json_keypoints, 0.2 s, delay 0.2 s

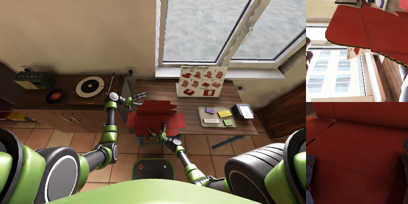R 437 -30 17, 90 33 -27, 36 -93 6, 126, tips 0 -75 145, 12 74 147, -12 75 146. L 562 68 230, 18 -98 -7, 4 8 -100, 126, tips 0 71 147, 12 -74 147, -12 -74 147. Base. Head 0 58. Camera 98 0 946, 53 0 -85, 0 -100 0
{"right": {"points": [328.7, -69.1, 49.0, 411.1, 38.5, 11.9, 463.5, -97.6, 21.4], "thumb": [0.0, -74.7, 145.4], "index": [11.5, 73.7, 146.7], "middle": [-11.5, 75.1, 146.3]}, "left": {"points": [539.4, 185.3, 238.4, 564.6, 73.5, 157.1, 558.6, 61.8, 302.6], "thumb": [0.0, 71.1, 147.0], "index": [11.5, -74.1, 146.5], "middle": [-11.5, -74.1, 146.5]}, "base": [0.0, 0.0, 0.000], "head": [0.000, 1.011]}

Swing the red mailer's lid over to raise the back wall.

{"right": {"points": [326.8, -70.7, 41.5, 406.7, 37.6, 1.4, 461.4, -97.4, 11.7], "thumb": [0.0, -78.1, 143.9], "index": [11.5, 73.6, 146.8], "middle": [-11.5, 67.1, 149.3]}, "left": {"points": [506.1, 180.0, 171.8, 526.0, 70.3, 86.4, 529.3, 55.1, 231.7], "thumb": [0.0, 74.4, 145.6]}, "base": [0.1, 0.1, 0.000]}
